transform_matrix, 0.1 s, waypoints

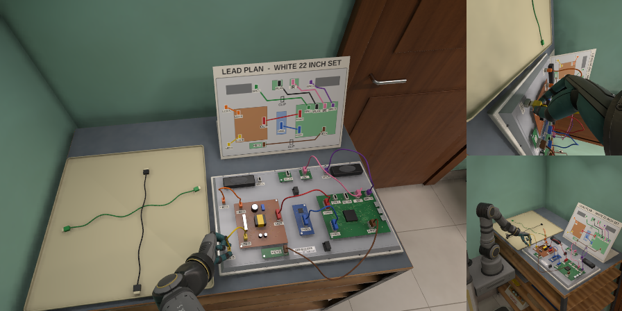R 375 20 901, 6 -64 -77, 100 -1 8, 2, tips 13 29 104, 14 49 105, 6 37 53. Base. Camera 159 35 1601, 58 -7 -81, -13 -99 0
matrix: 0.059 0.996 0.060 0.375 0.767 -0.006 -0.641 0.020 -0.639 0.084 -0.765 0.901; gripper: 0.002; thumb: 0.013 0.029 0.104; index: 0.014 0.049 0.105; middle: 0.006 0.037 0.053
base: 0.000 0.000 0.000

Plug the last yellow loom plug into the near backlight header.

matrix: 0.058 0.996 0.061 0.375 0.769 -0.005 -0.640 0.020 -0.637 0.084 -0.766 0.896; gripper: 0.001; thumb: 0.015 0.041 0.099; index: 0.015 0.037 0.101
